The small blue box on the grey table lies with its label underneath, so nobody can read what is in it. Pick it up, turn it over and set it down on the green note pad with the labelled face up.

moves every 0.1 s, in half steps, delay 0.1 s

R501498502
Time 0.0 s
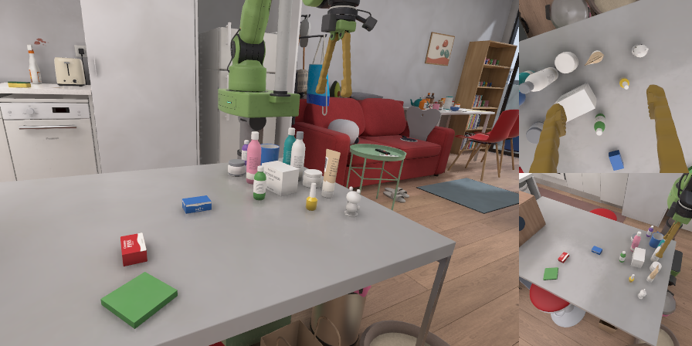C518 R549511442501600500537500407096e513368550

R494500490501500497500
R476502469502498495500
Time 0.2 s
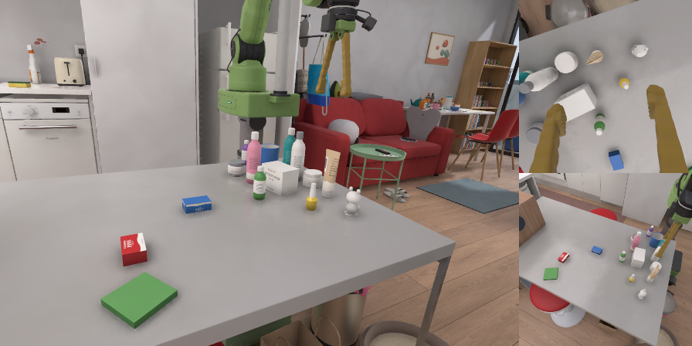C518 R548511442501600501537500407096e513368550

R450510447504498490500
R429516438505498487500
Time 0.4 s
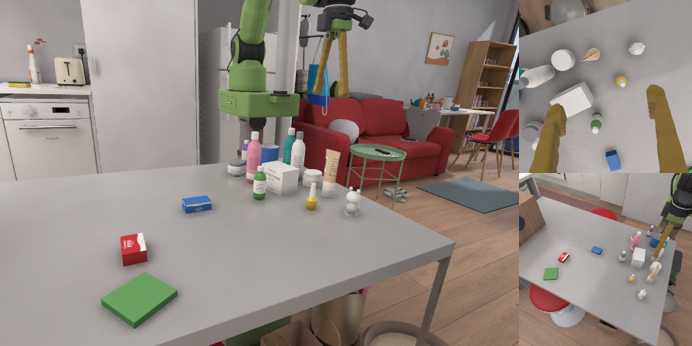C518 R545511437504600502537500407096e512369548

R416522441505498487500
R411528450505498487500
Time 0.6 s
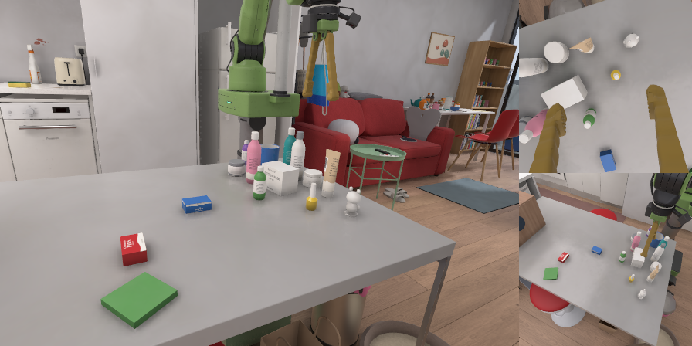C518 R536513431509599504538500408096e509372543

R406534460505498487500
R405538468506498489500
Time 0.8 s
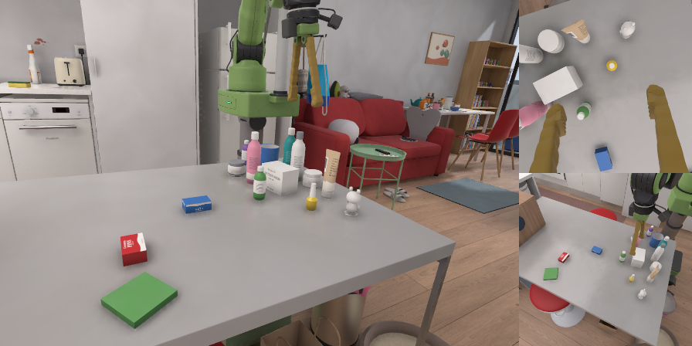C518 R529516426513599506539500408096e504375537

R404540472504498490500
R404542476504498490474
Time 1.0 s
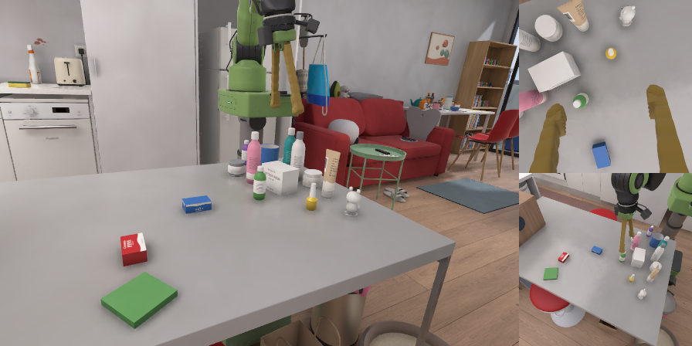C518 R516521422519598509540501408096e499379532

R404544483504498490500
R403548485504498490500
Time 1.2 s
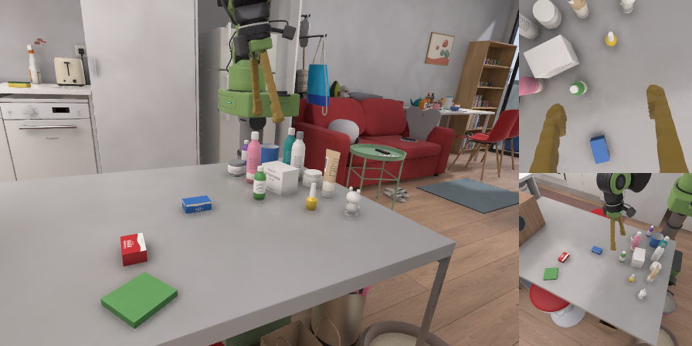C518 R508525420522597510540500408096e493382528

R407552488504498490500
R406554493506498489500
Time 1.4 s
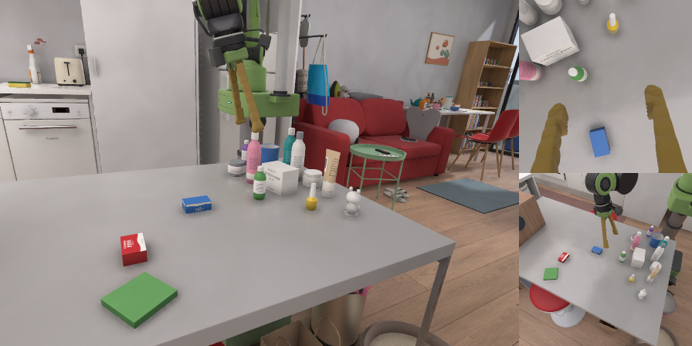C518 R497530418527596512541500409092e487387523

R410558496506498489500
R412562497506498489500
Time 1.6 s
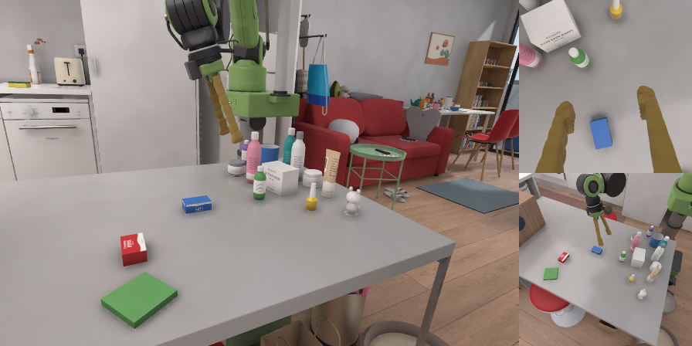C518 R484538417532594515542500409071e481392519

R416568502506498489500
R421574502506498489500
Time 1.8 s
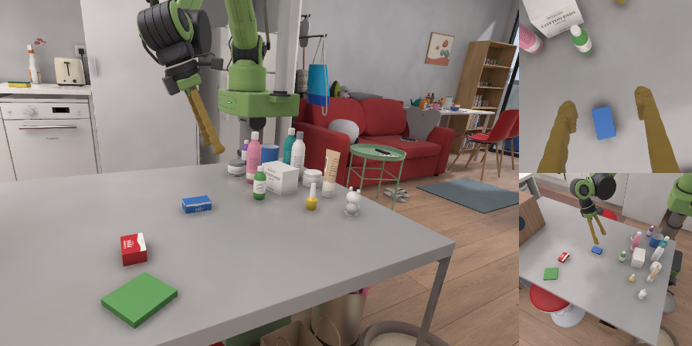C518 R475545417536592517542500409070e475398515

R431580505507496486500
R445588507507496484500
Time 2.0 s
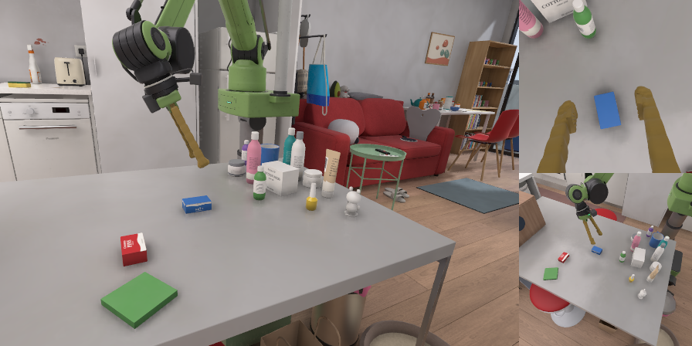C518 R466553417541589519543500410070e468406510

R465586510507496486500
R487572510506498489500
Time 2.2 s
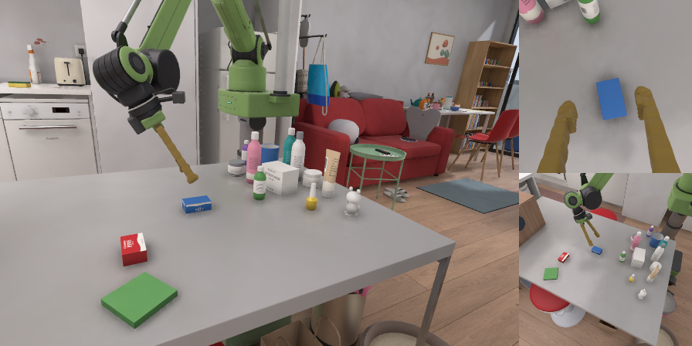C518 R462561418545587522544500410070e462416506

R500548506503498492500
R502520504
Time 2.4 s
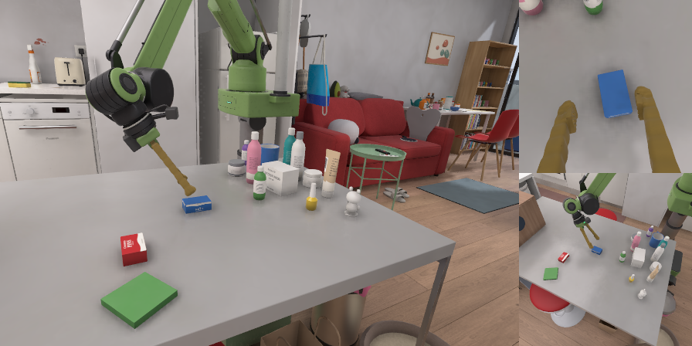C518 R460569419549584524545500411070e459424503

hold
hold
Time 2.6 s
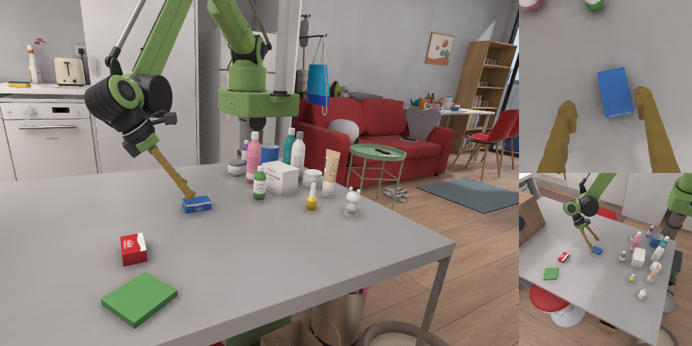C518 R460572419550583525545499411070e458427502

hold
hold
hold
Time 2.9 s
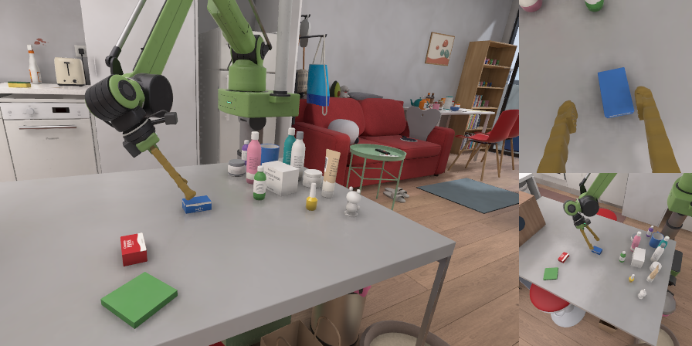C518 R460572419550583525546499411070e458427502

R503496501
hold
hold
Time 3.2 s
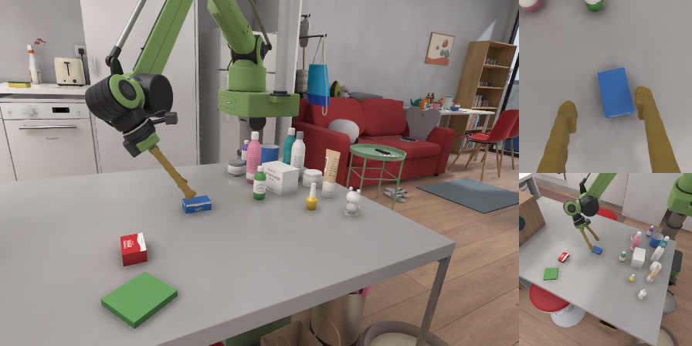C518 R460572419550583525545499411070e458427502

hold
R518510497
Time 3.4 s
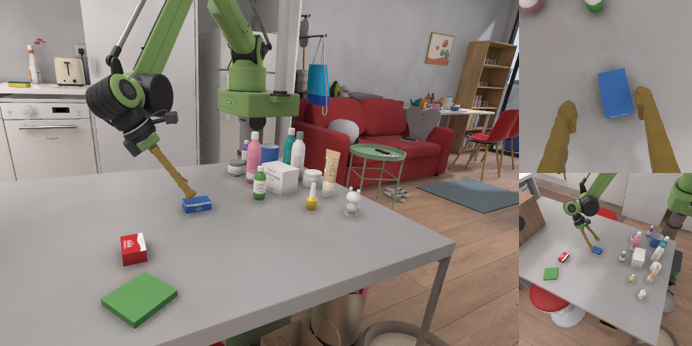C518 R460572419550583525545499411070e458426502

R533520495
R533526497
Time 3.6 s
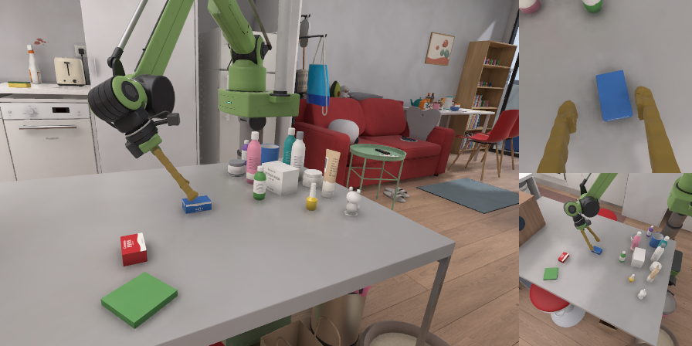C518 R462573419550583525545499411070e459427501

R524524501
R516522502
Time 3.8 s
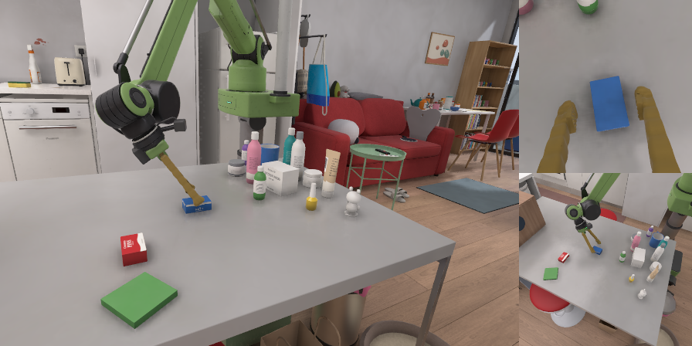C518 R465576419550583525546499411070e461429500

R512520502
hold
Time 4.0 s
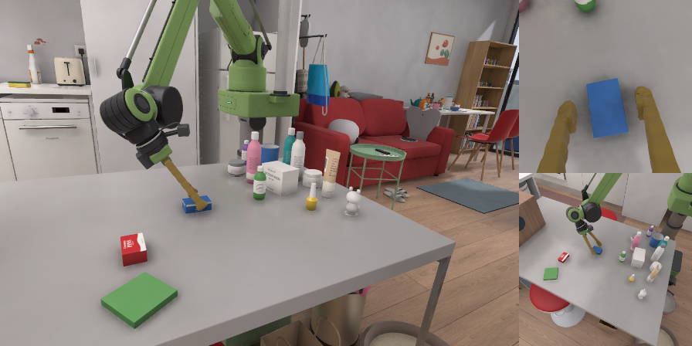C518 R467579419550583525546499411070e461431499

R503502501
hold
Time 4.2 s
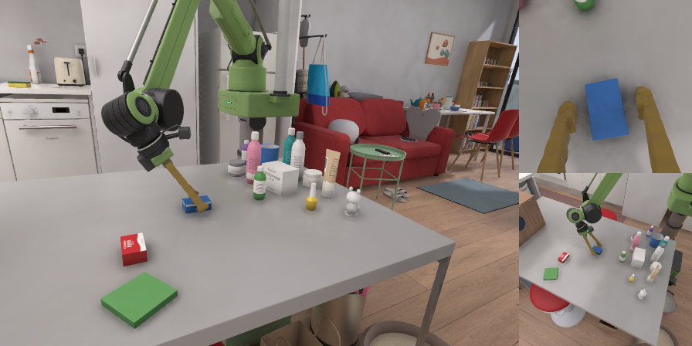C518 R467579419550583525546499411070e461432499

hold
R500500500500500500466
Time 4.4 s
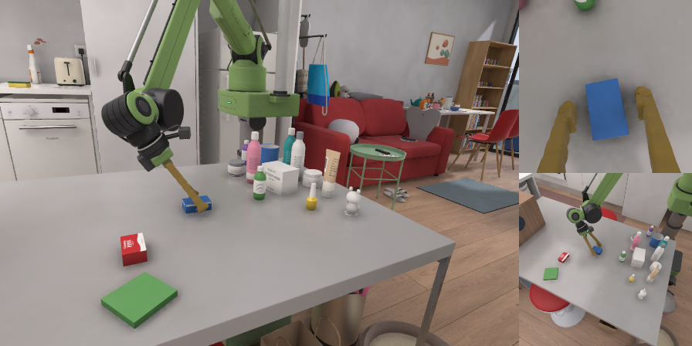C518 R467580419550583525546499411070e461432499

hold
R503500501
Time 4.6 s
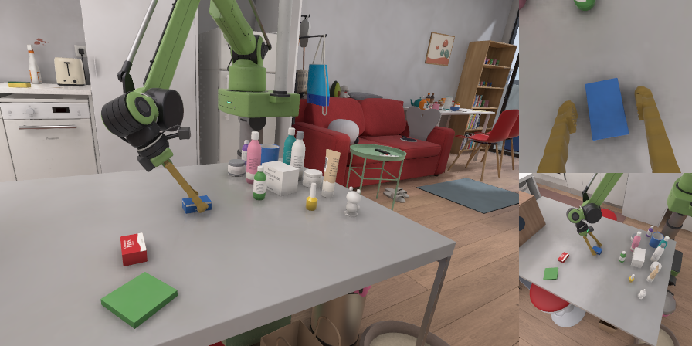C518 R467580419550583525546499411070e461432499

R503500501
hold
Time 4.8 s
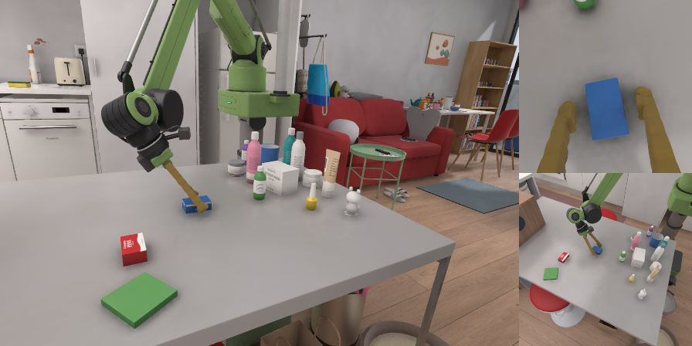C518 R467580419550583525546499411070e461432499

hold
hold
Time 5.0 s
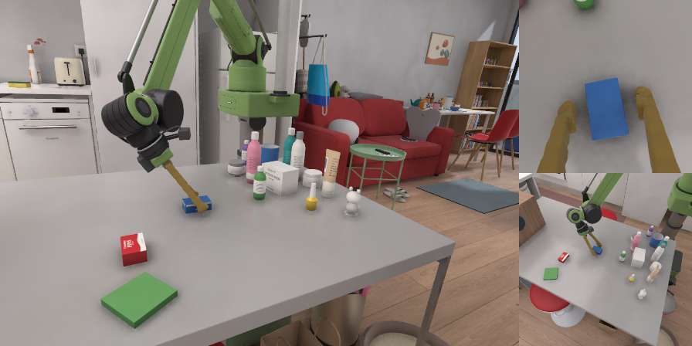C518 R467580419550583525546499411070e461432499

hold
hold
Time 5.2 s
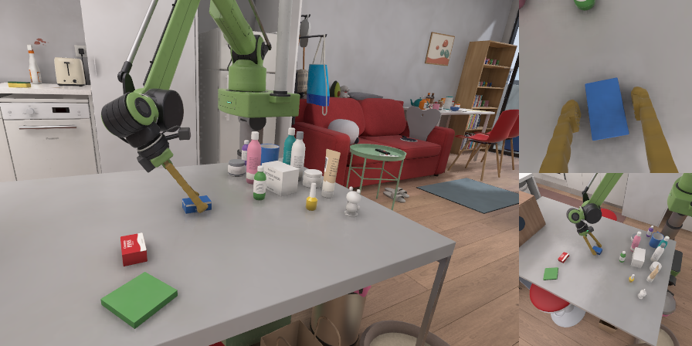C518 R467580419550583525546499411062e461432499

hold
hold
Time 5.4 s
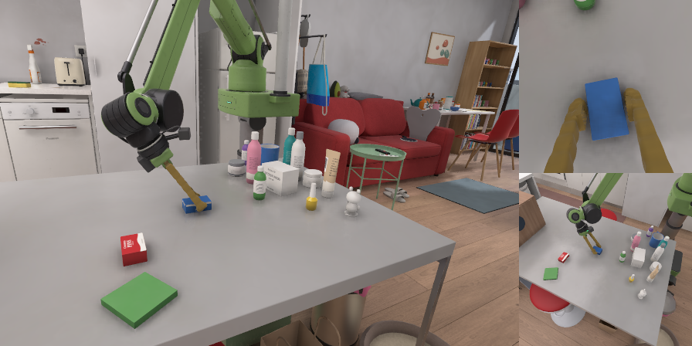C518 R467580419550583525546499411041e461432499

hold
R504484498497502508500
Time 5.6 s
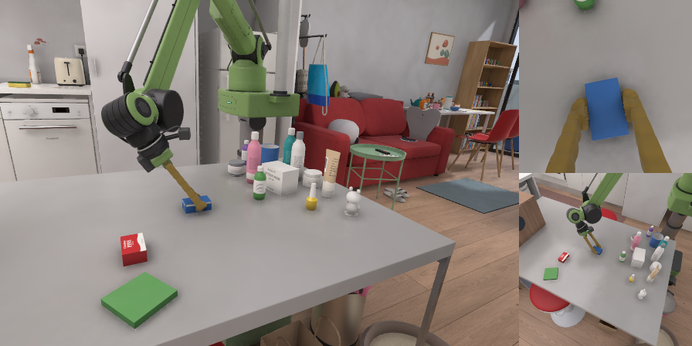C518 R467580419550583525546499411039e461432499

R507470495493506516495
R514462492488510524500
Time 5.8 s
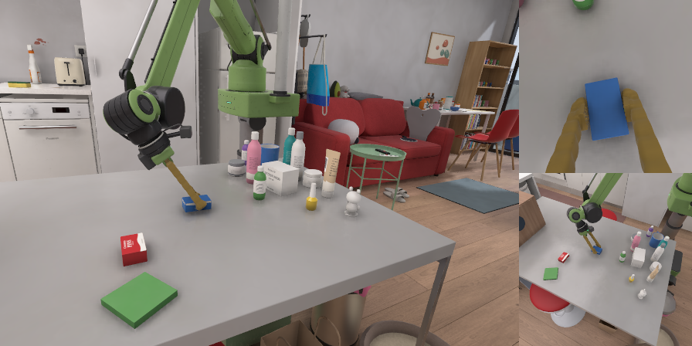C518 R467578418547585523544500410039e462430499

R518466486487510531500
R524470484486512534500
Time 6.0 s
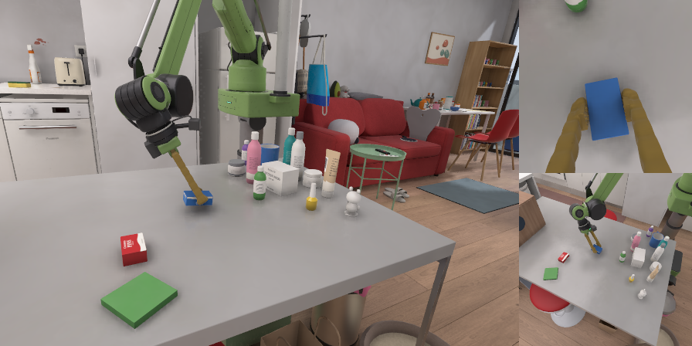C518 R469574417540590517541500409039e465423502

R524476484484512535500
R524480484486512534500
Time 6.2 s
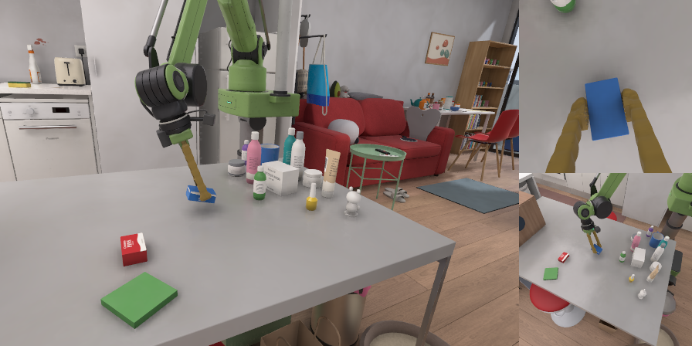C518 R471572415528595511537500407039e471416504

R526482483488512535500
R527486482489512537500
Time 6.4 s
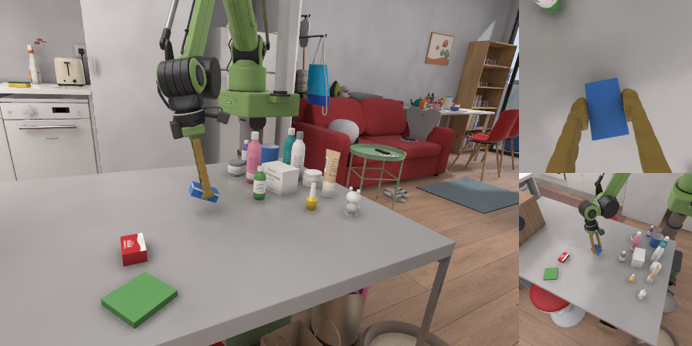C518 R473570414517598506533500405039e476411506

R526488483488512535500
R527490482488512535500
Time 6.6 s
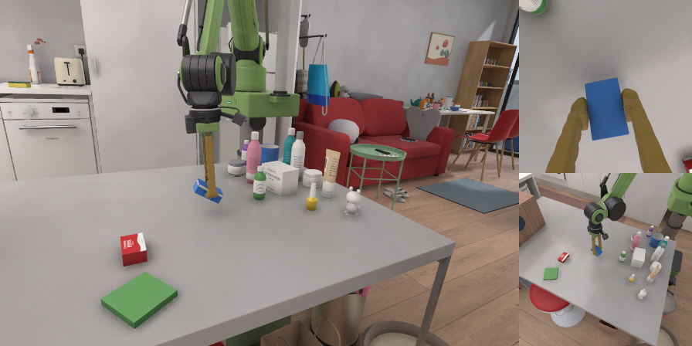C518 R476569412507600502529500404039e482408507

R527492482491512536500
R527494482492512538500
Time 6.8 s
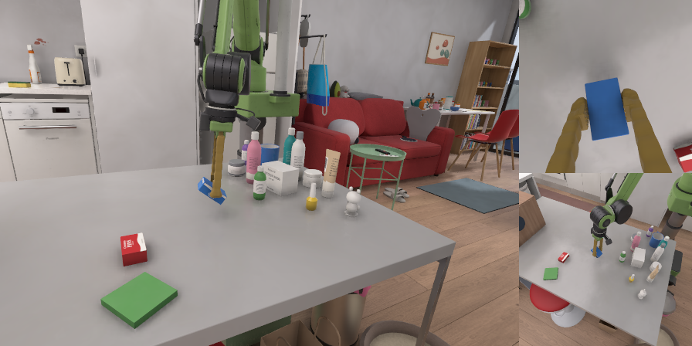C518 R478568410494600498525500403039e488407508

R527494482492512538500
R527496482493512535500
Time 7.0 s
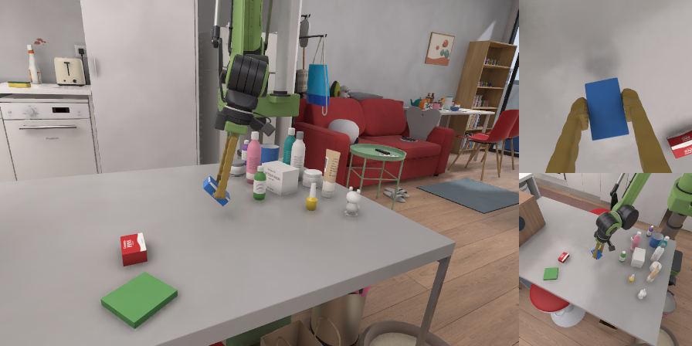C518 R481568408480598496520500402039e494408507

R529498482495512535500
R529500482495512536500
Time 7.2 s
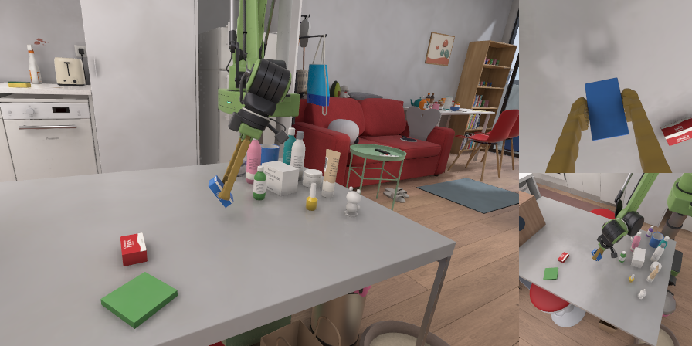C518 R484567406464593494515500401039e501410506

R530500483496512538500
R530502483496512538500
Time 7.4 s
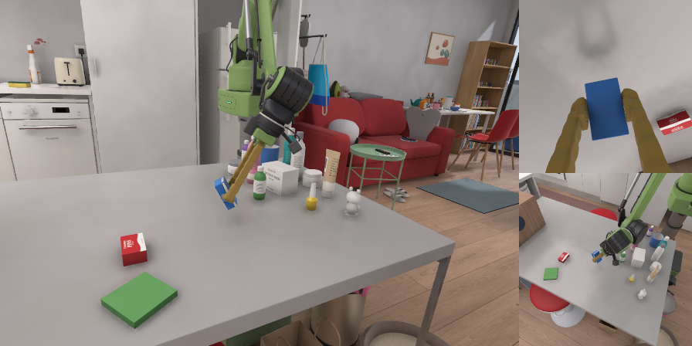C518 R487568404451587495510500401039e507415504

R530506483498512538500
R530510483498512538500
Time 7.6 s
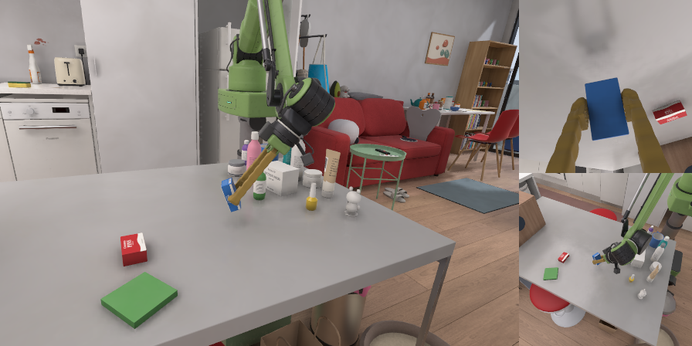C518 R490568402440580496506500400039e513421502

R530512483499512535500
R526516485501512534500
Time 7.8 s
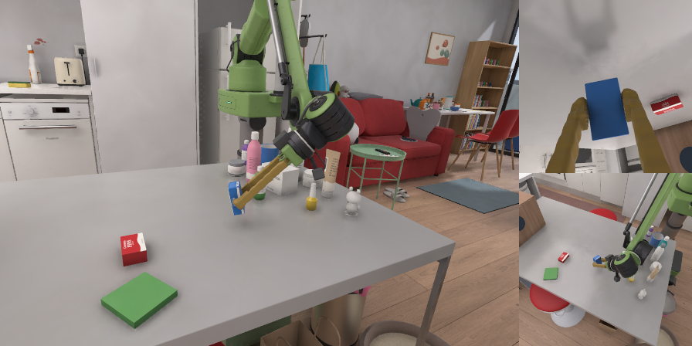C518 R493569401432573498502500400039e518430499

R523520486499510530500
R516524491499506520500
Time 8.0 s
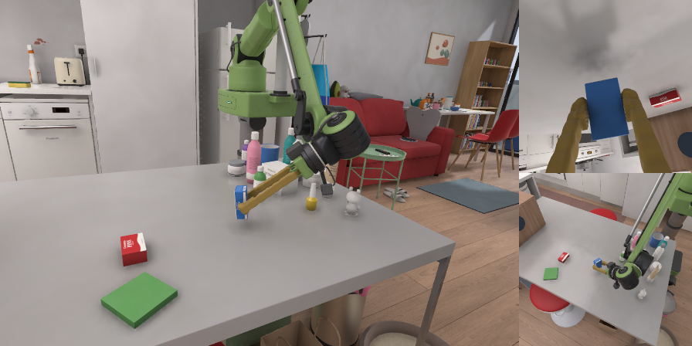C518 R496572399421562503497500400039e523440497

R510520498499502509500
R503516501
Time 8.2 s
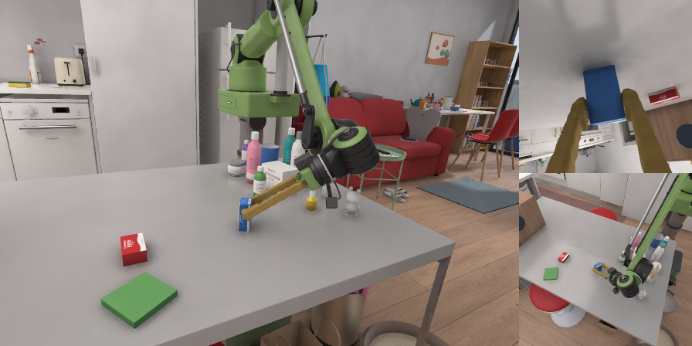C518 R498574398418557504495500400039e526449496

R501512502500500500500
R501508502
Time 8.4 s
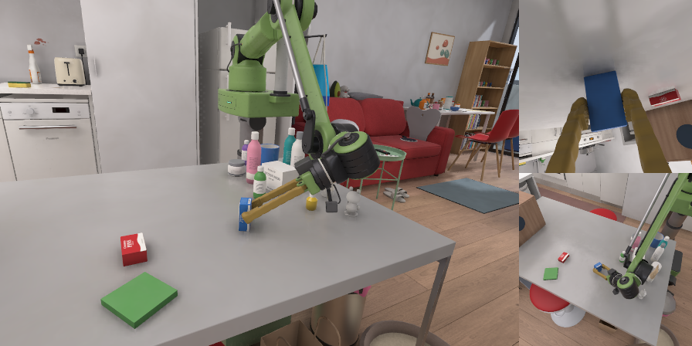C518 R498576398417556504495499400039e526451495

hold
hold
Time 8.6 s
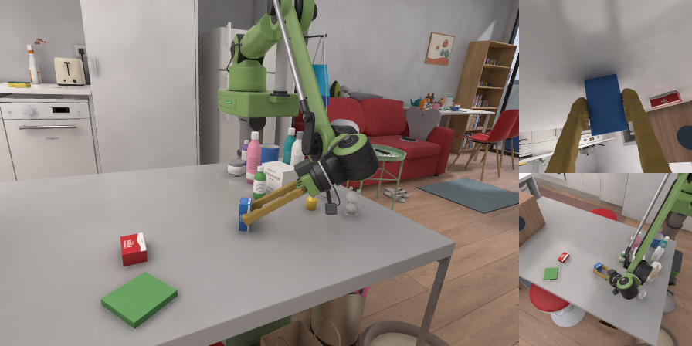C518 R498577398417556504495500400039e526453495

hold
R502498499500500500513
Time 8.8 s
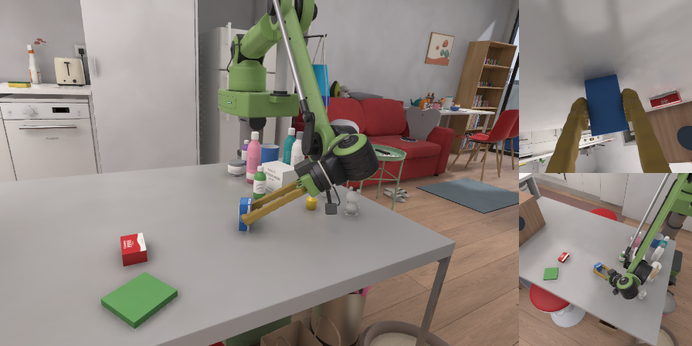C518 R498577398417556504495500400039e526453495

hold
hold
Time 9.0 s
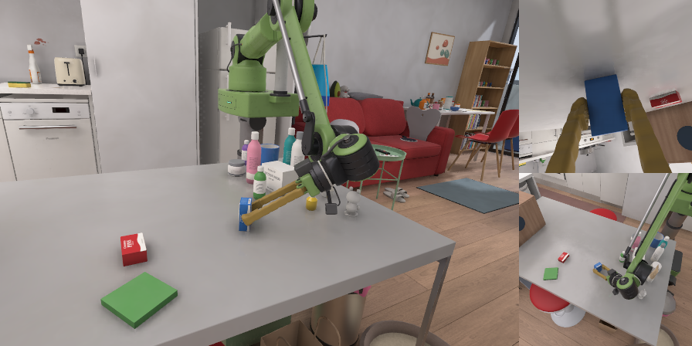C518 R498577398417556504495500400040e526453495

R501498502
hold
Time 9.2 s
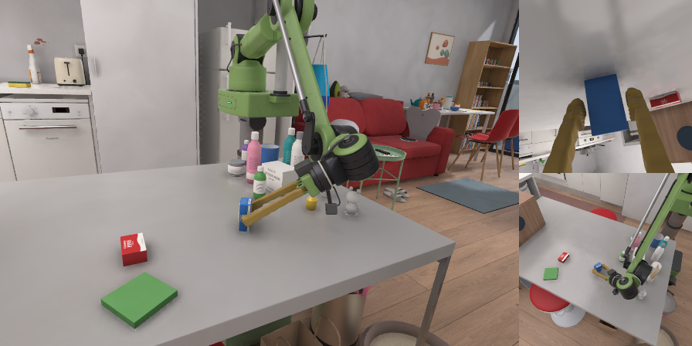C518 R498577398417556504495500400052e526453495

hold
R503500501500500496511
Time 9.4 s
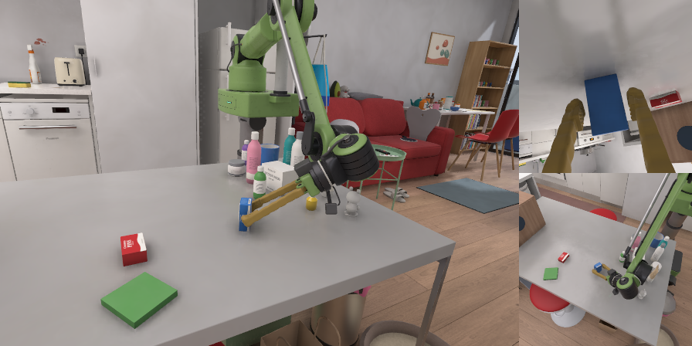C518 R497577398417556504495500400052e526452495

R503500501499500487500
R501500502499500477500
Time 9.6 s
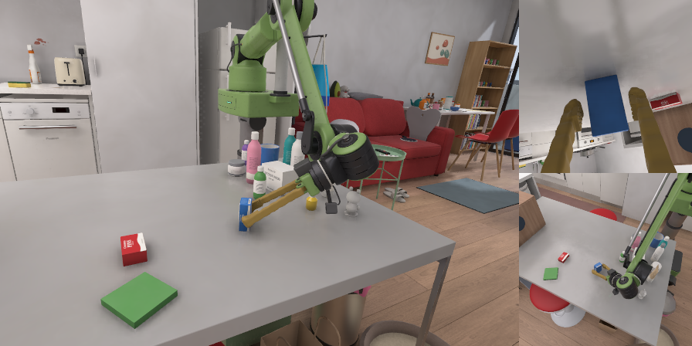C518 R498577398418557504495500400056e526452495

R501502502498500468500
R503502501498500464500
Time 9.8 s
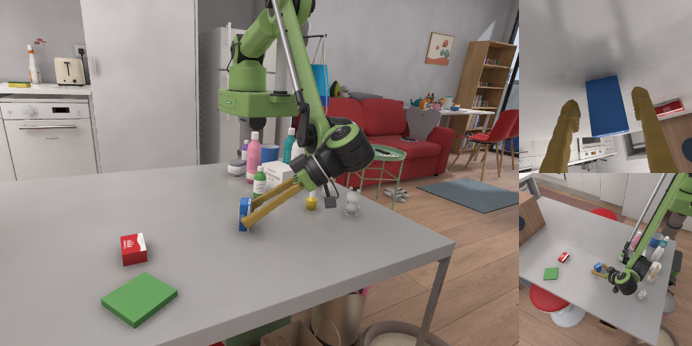C518 R498577398425566504495500400063e524448496

R503502501498500462500
R500500500498500462500
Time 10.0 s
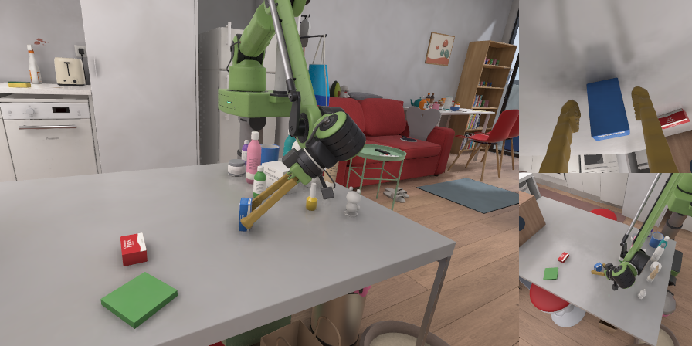C518 R498577398432573504495500400063e521442496

R501500502498500462500
R501502502498500462500
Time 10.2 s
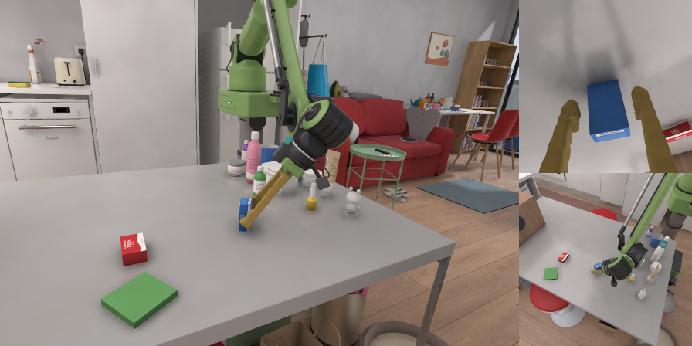C518 R498578398445584503495500400063e517435497

R500502500497500460500
R498500501497500460500
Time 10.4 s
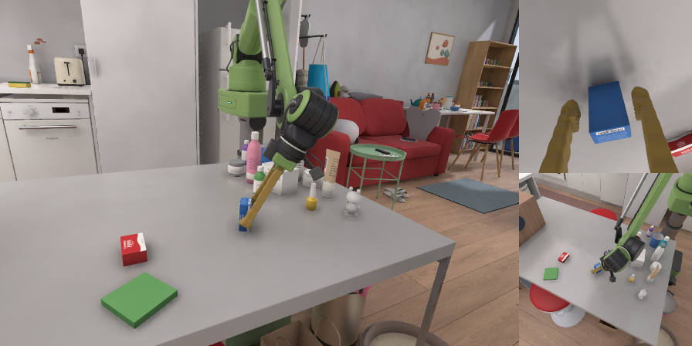C518 R498578398454589502495500400063e513430498

R499500503498500462500
R499500503498498462500
